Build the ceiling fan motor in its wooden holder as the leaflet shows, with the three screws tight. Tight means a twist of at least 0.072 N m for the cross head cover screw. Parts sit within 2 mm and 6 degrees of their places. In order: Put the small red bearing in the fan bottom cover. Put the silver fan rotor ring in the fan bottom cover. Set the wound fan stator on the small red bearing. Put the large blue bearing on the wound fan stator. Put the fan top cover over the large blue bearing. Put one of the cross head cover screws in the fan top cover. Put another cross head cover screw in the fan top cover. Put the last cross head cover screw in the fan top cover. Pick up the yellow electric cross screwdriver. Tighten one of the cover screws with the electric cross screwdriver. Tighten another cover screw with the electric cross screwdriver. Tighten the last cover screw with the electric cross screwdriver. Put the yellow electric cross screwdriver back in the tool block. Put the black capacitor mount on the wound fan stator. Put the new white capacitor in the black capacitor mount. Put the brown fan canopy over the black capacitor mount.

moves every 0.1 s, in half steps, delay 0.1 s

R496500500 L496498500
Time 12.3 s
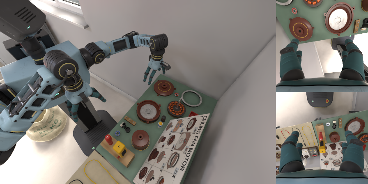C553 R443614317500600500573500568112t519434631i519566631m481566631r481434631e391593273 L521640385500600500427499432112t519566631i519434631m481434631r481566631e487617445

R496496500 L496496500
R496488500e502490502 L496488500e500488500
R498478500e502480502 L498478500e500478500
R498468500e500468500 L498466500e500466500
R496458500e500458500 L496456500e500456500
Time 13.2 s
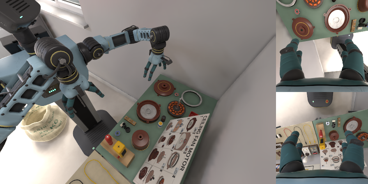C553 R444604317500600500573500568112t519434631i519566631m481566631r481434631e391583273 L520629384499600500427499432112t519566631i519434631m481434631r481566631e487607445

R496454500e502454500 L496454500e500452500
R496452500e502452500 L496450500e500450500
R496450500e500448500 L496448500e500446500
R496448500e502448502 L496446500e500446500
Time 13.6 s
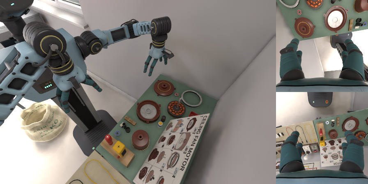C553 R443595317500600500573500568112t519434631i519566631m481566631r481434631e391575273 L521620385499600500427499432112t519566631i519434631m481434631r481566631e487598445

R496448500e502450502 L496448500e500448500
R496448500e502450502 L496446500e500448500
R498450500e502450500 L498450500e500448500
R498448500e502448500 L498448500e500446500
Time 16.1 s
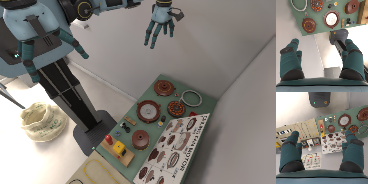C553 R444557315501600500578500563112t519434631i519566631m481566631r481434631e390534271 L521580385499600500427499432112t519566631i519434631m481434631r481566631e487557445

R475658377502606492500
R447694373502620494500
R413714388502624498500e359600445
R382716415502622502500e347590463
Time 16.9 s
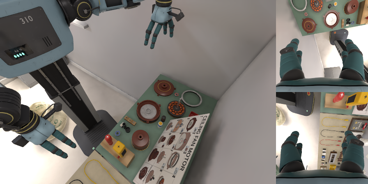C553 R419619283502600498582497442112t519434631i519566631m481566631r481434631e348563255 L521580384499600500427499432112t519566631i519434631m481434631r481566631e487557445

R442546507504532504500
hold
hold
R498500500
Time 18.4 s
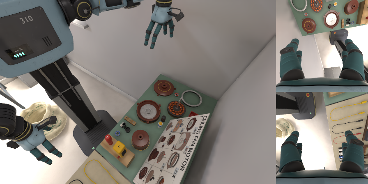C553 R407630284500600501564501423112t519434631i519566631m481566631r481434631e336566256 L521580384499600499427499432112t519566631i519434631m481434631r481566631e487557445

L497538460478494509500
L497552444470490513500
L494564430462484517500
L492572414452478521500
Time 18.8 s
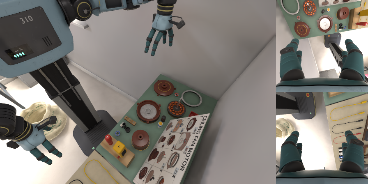C553 R407630284500600501564501423112t519434631i519566631m481566631r481434631e336566256 L520587376493599486430485430112t519566631i519434631m481434631r481566631e487559445

L490578402445472525500e488552498
L490580392439464529500e484558498
L489580386437454533500e480562498
L493580384433444538500e474570497
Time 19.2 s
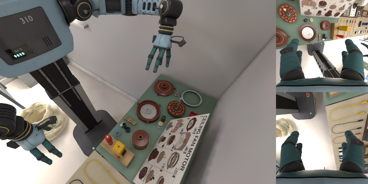C553 R407630285500600501564501423112t519434631i519566631m481566631r481434631e336566256 L519601358484587454449452429112t519566631i519434631m481434631r481566631e485566445

L499580388433436544500e468576495
L504582398431426548500e462578495
L508580408433418552500e454580493
L506578420433412556500e446584491
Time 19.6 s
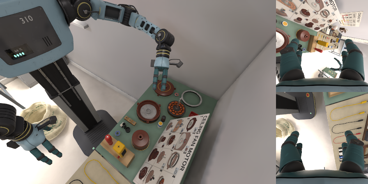C553 R407630284500600501564501423112t519434631i519566631m481566631r481434631e336566256 L520615337489557419493418443112t519566631i519434631m481434631r481566631e481578444

L500574432433406562500e438588483
L495574448435400565500e427592478
L495574470442392571500e421588472
L512568500450386577500e425578466
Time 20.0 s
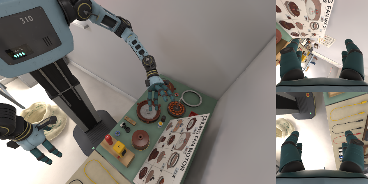C553 R407630285500600501564501423112t519434631i519566631m481566631r481434631e336566256 L521627325525524406547412490112t519566631i519434631m481434631r481566631e471593441

L535560535458380585500e437560465
L549558565470384591500e455544469
L540566581482394594500e471530473
L514578586496410596500e485522474
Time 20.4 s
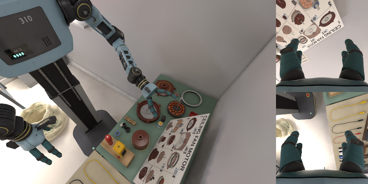C553 R406630284500600501564501423112t519434631i519566631m481566631r481434631e336566256 L529638332570530436569450552112t519566631i519434631m481434631r481566631e460605436

L484586584512428596500e497514478
L460584583524446593500e510506482
L444570579534462589500e522498485
L436552575538476581500
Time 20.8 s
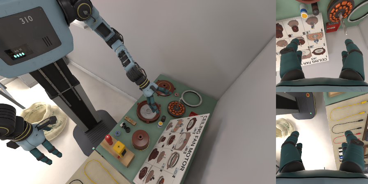C553 R406630284500600501564501423112t519434631i519566631m481566631r481434631e336566256 L526654348562572469559483579112t519566631i519434631m481434631r481566631e458607433

L430532568538488575500
L429514558532496569500
L433500548527502561500
L439490539521504552500
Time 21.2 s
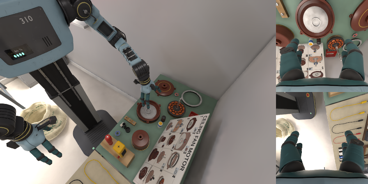C553 R406630284500600501564501423112t519434631i519566631m481566631r481434631e336566256 L514660360526596490559492580112t519566631i519434631m481434631r481566631e462605432

L451486529517506542500
L462486521513506530500
L478490513506504518500
L488494506504502510500
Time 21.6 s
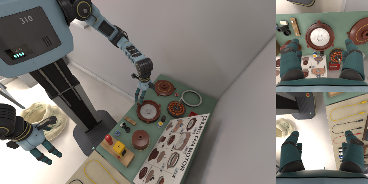C553 R406630284500600501564501423112t519434631i519566631m481566631r481434631e336566256 L505658365503600499563499578112t519566631i519434631m481434631r481566631e465604432

hold
hold
hold
hold
hold
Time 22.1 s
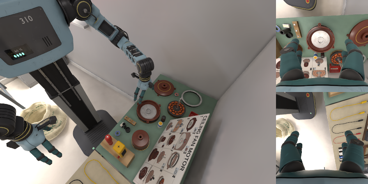C553 R406630284500600501564501423112t519434631i519566631m481566631r481434631e336566256 L504658365500600500563500578112t519566631i519434631m481434631r481566631e466604431

L498498502
hold
L496498502
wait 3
B501501501
B506505504
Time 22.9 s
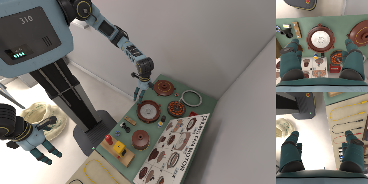C553 R406630284500600501564501423112t519434631i519566631m481566631r481434631e336566256 L504658365500600500563500578112t519566631i519434631m481434631r481566631e466604431

B514512509
R504500502 B524520515
B532528521
B539535526
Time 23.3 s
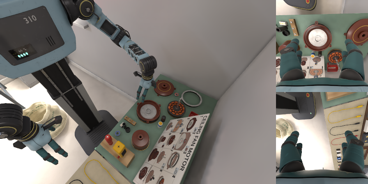C553 R415630284500600501566500425112t519434631i519566631m481566631r481434631e347566254 L510657368501600500561499579112t519566631i519434631m481434631r481566631e472604432

L508504502 B544539529
B547541530
B547542531
B546541531
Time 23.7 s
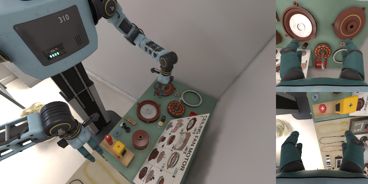C553 R449631286499600501572501431112t519434631i519566631m481566631r481434631e382566250 L537658377500600501554500584112t519566631i519434631m481434631r481566631e491604438

B543538528
B538533524
B531527520
B522519515
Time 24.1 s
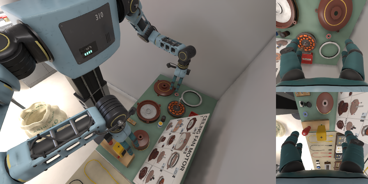C553 R482630290499600501578501437112t519434631i519566631m481566631r481434631e417566249 L562658389499600500547500588112t519566631i519434631m481434631r481566631e510604446

B513511509
hold
hold
hold
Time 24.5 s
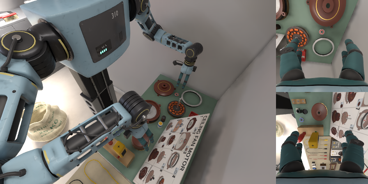C553 R493630293499600501580501440112t519434631i519566631m481566631r481434631e429566249 L569658393499600500544500590112t519566631i519434631m481434631r481566631e516604449

hold
hold
hold
hold
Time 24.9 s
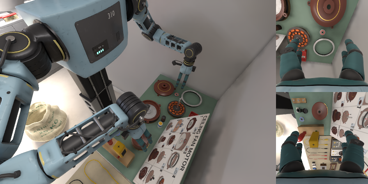C553 R492630292499600501580501440112t519434631i519566631m481566631r481434631e430566249 L569658393500600500544500590112t519566631i519434631m481434631r481566631e517604449

hold
hold
hold
hold
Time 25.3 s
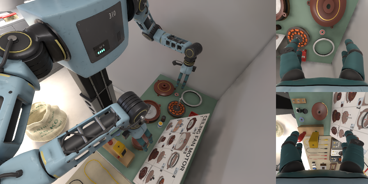C553 R492630292499600501580501440112t519434631i519566631m481566631r481434631e429566249 L569658393500600500544500590112t519566631i519434631m481434631r481566631e517604449

hold
L498506502t500491500i500510500m500510500r500491500
L498512502500502500500t500488500i500512500m500512500r500488500
L496516502t500489500i500511500m500511500r500489500
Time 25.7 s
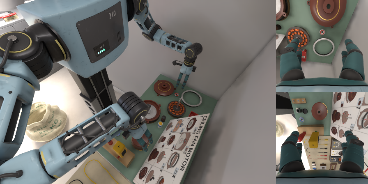C553 R492630292499600501580501440112t519434631i519566631m481566631r481434631e430566249 L569658393500600500544500590112t519564631i519436631m481436631r481564631e517604449

L498518500500504500500t500489500i500511500m500511500r500489500
L498518500t500489500i500511500m500511500r500489500
L500518500t500489500i500511500m500511500r500489500
L498518502500502498500t500489500i500511500m500511500r500489500
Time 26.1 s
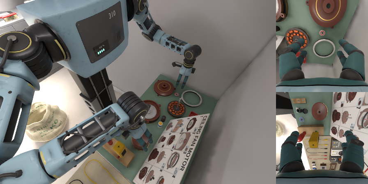C553 R492630292499600501580501440112t519434631i519566631m481566631r481434631e429566249 L569661393499600500546500589082t519548631i519450632m481450632r481550632e516604448

L498518502t500489500i500511500m500511500r500489500
L498524502500504500500t500489500i500511500m500511500r500489500
L498528502500504500500t500488500i500511500m500511500r500489500
L498532502500506500500t500488500i500512500m500512500r500488500
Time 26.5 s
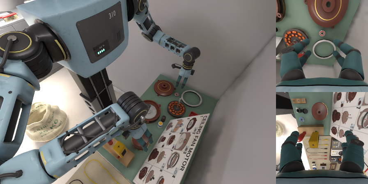C553 R492630292499600501580501440112t519434631i519566631m481566631r481434631e429566249 L569665393500600500547500588056t519535631i519463632m481463632r481537632e516605448

L498534500t500489500i500512500m500512500r500488500
L498534500500506500500t500494499i500506499m500506499r500493499
L498534500t500497499i500506499m500506499r500494499
L498532502498506498500t500496499i500505499m500505499r500495499
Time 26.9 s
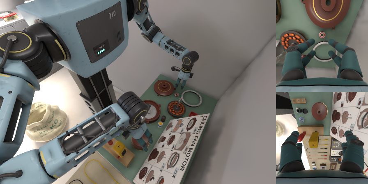C553 R492630292499600501580501440112t519434631i519566631m481566631r481434631e429566249 L569671393499600501550500587030t519522631i519475632m481475632r481525632e516606447

L498534502t500493498i500511497m500511497r500490497
L498534502500504498500t500498499i500503499m500503499r500497499
L498532502500504500500t500502501i500499501m500499501r500500501
L498530500500506500500
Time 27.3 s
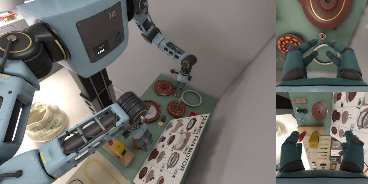C553 R492630292499600501580501440112t519434631i519566631m481566631r481434631e429566249 L569678393500600500552500585017t519516629i519483629m481483629r481518629e515606446

L498530500t500503501i500498501m500498501
L498532500500504500500
L498532502500504498500
L498532502500506498500
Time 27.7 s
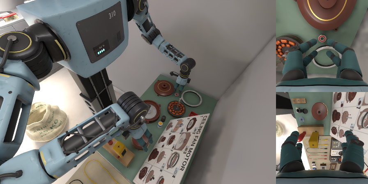C553 R492630292499600501580501440112t519434631i519566631m481566631r481434631e429566249 L569683393499600500555500584024t519520631i519480631m481480631r481520631e516607444

L498530502
L500524502500504500500
L500518500
L498514500
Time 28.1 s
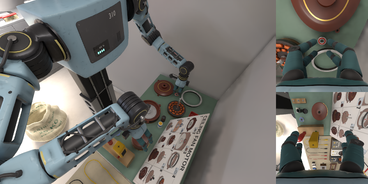C553 R492630292499600501580501440112t519434631i519566631m481566631r481434631e429566249 L569689394500600500557500582025t519521631i519480631m481480631r481520631e516608442

L498512500
L498512500500502500500
L498512500
L498512502
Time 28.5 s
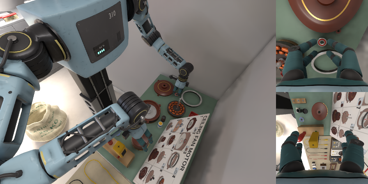C553 R492630292499600501580501440112t519434631i519566631m481566631r481434631e429566249 L569692393500600500558500582025t519521631i519480631m481480631r481520631e516609441

L498510502498502498500
hold
hold
L498500500500500500500
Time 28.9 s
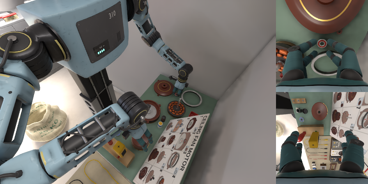C553 R492630292499600501580501440112t519434631i519566631m481566631r481434631e429566249 L569694393500600500559500581025t519521631i519480631m481480631r481520631e516609440

hold
hold
L500514500
L500528500
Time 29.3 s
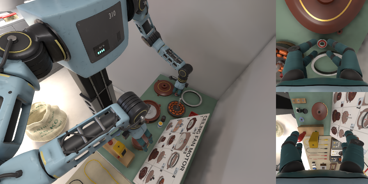C553 R492630292499600501580501440112t519434631i519566631m481566631r481434631e429566249 L569694393500600500559500581025t519521631i519480631m481480631r481520631e516609440

L498534500
L496528500
L498516502
hold
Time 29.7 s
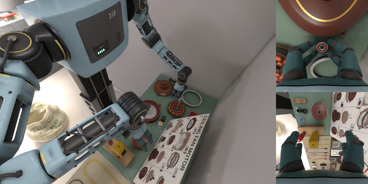C553 R492630292499600501580501440112t519434631i519566631m481566631r481434631e429566249 L569700393500600500559500581025t519521631i519480631m481480631r481520631e516610438

hold
Lr500501500
hold
Lt500496500i500504500m500505500r500495500
hold
Lt500496500
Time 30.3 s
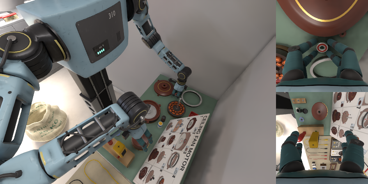C553 R492630292499600501580501440112t519434631i519566631m481566631r481434631e429566249 L569700393500600500559500581024t519520631i519480631m481480631r481520631e516610437

Lt500496500i500504500m500505500r500495500
Lt500496500i500504500m500505500r500495500
Lt500496500i500504500
Lt500498500i500502500m500501500r500499500
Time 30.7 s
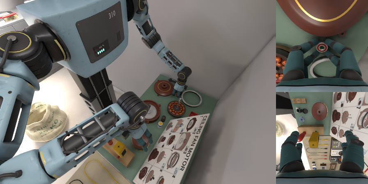C553 R492630292499600501580501440112t519434631i519566631m481566631r481434631e430566249 L569700393500600500559500581015t519515631i519484631m481486631r481515631e516610437

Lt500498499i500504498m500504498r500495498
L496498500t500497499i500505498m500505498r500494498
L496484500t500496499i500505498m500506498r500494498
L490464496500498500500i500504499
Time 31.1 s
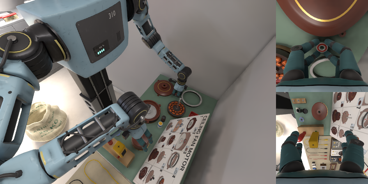C553 R492630292499600501580501440112t519434631i519566631m481566631r481434631e430566249 L569700393500600500559500581011t519513631i519486630m481488630r481512631e516610437

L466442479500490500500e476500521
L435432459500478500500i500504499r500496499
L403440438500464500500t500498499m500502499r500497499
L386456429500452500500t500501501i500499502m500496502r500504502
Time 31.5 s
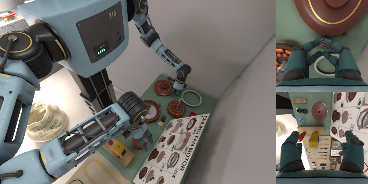C553 R492630292499600501580501440112t519434631i519566631m481566631r481434631e429566249 L564691390500600500554500584004t519510630i519490629m481493629r481508629e513610441

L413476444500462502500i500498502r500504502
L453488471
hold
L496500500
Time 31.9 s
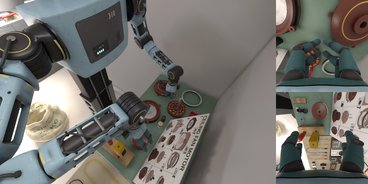C553 R491630292499600501580501440112t519434631i519566631m481566631r481434631e430566249 L549686380500600500535500594006t519511631i519489631m481490631r481511631e504613440

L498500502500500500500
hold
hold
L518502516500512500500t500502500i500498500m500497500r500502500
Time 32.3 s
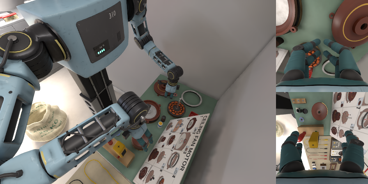C553 R492630292499600501580501440112t519434631i519566631m481566631r481434631e430566249 L549686380500600500534500594006t519511631i519489631m481489631r481511631e504613440

L543510533500528500500t500509500i500491500m500490500r500509500
L573520552500544500500t500509500m500491500r500509500
L587530562500554500500
L575536554500550500500
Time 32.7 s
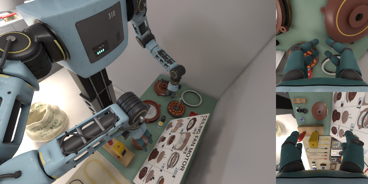C553 R492630292499600501580501440112t519434631i519566631m481566631r481434631e429566249 L555687385500600500547500588019t519518631i519483631m481482631r481517631e508611441

L551534539500538498500
L522522519500522498500
L506510508
hold
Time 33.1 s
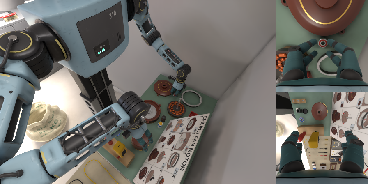C553 R492630292499600501580501440112t519434631i519566631m481566631r481434631e429566249 L566694392500600500568500574024t519520631i519480631m481480631r481520631e516608442

hold
hold
L498514502
L498528502
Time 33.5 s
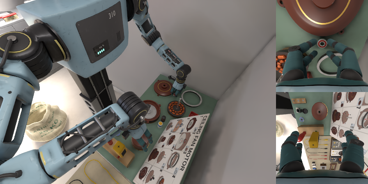C553 R492630292499600501580501440112t519434631i519566631m481566631r481434631e429566249 L566694393500600500569500573024t519520631i519480631m481480631r481520631e516608442

L500532500
L500526500
hold
L498506502
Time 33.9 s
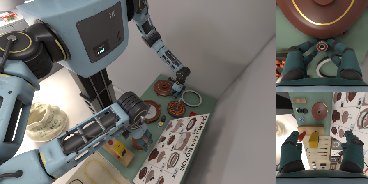C553 R492630292499600501580501440112t519434631i519566631m481566631r481434631e429566249 L566699393500600500568500573024t519520631i519480631m481480631r481520631e516609439

hold
hold
Lt500495500i500505500m500505500r500494500
L496502500498500500500
Lt500495500m500505500r500494500
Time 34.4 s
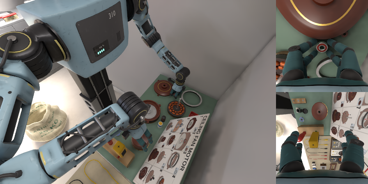C553 R492630292499600501580501440112t519434631i519566631m481566631r481434631e429566249 L566700393500600500568500573023t519520631i519480631m481480631r481520631e516610439

L498502502t500495500i500505500m500505500r500495500
Li500505500m500505500
Lt500498499i500503499m500503499r500497499
Lt500497499i500505498m500506498r500493498
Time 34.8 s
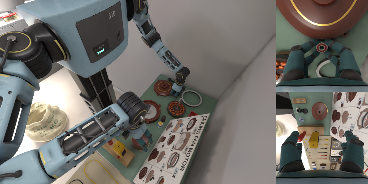C553 R492630292499600501580501440112t519434631i519566631m481566631r481434631e429566249 L566700393500600499568500573012t519514631i519485631m481486631r481514632e516609439

L498500500
L498492500t500496499i500505498r500493498
L496480500r500496498
L492468498
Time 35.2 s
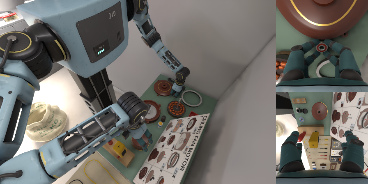C553 R492630292499600501580501440112t519434631i519566631m481566631r481434631e430566249 L566699393500600499568500573010t519513631i519486631m481488631r481511631e516609439

L482460490500496500500
L461456475500488500500
L437458459500476500500e464510505
L417464446500462500500e450520493
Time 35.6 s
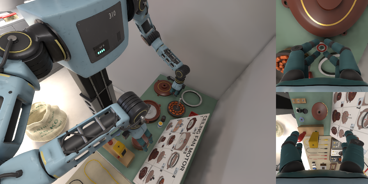C553 R492630292499600501580501440112t519434631i519566631m481566631r481434631e429566249 L563693391500600499566500575009t519512631i519486630m481488631r481511630e514609443

L405472436500452502500e440526479
L396480432500446502500
L394486430500442502500
L394492430500442500500
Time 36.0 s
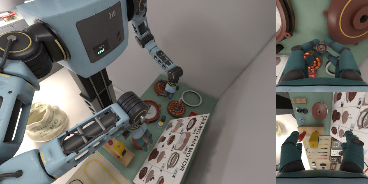C553 R492630292499600501580501440112t519434631i519566631m481566631r481434631e430566249 L548688381500600500545500589009t519512631i519486630m481488631r481511630e504612441

L396494428498442500500
L396500430498442500500
L396506432498444500500
L407512438500450500500
